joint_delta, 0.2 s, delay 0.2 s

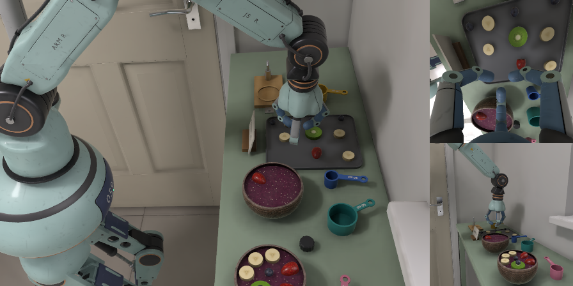R joints 2 34 89 9 52 41, 534 12 937, -3 12 -99, 66 -74 -11, 28, tips 0 -22 133, 19 11 133, -20 11 132. Torso joints 281. Camera 389 -707 1641, -4 71 -70, 99 -5 -11

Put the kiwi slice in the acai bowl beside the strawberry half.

R427585378426515628501t500500500i500500500m500500500
